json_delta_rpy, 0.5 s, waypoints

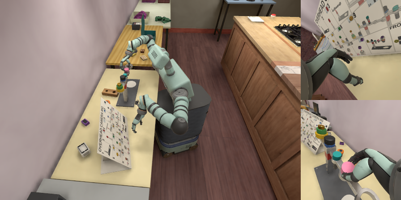R 444 -208 1003, -6 47 -88, 99 13 0, 33, tips 13 17 104, 18 63 106, 3 63 105. L 476 297 860, -5 5 -100, -77 -63 1, 59, tips 13 -3 105, 18 -75 105, 3 -75 106. Base. Camera 571 947 1762, -20 -68 -70, -96 29 -1

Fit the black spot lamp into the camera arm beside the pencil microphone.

{"right": {"position": {"x": -0.2, "y": -0.1, "z": -8.2}, "rotation": {"roll": 0.3, "pitch": 0.7, "yaw": 0.0}, "grip": 0.44, "thumb": {"thumb_x": 0.2, "thumb_y": -1.4, "thumb_z": 0.0}, "index": {"index_x": 0.1, "index_y": 1.9, "index_z": -0.1}, "middle": {"middle_x": 0.0, "middle_y": 1.7, "middle_z": 0.2}}, "left": {"position": {"x": -0.2, "y": 0.0, "z": -0.1}, "rotation": {"roll": 0.1, "pitch": 0.0, "yaw": 0.1}, "grip": 0.74, "thumb": {"thumb_x": 0.1, "thumb_y": 0.0, "thumb_z": 0.0}, "index": {"index_x": 0.0, "index_y": -0.2, "index_z": 0.0}, "middle": {"middle_x": 0.0, "middle_y": -0.2, "middle_z": 0.0}}, "base": {"forward": 0.1, "left": -0.2, "turn_left": 0.0}}
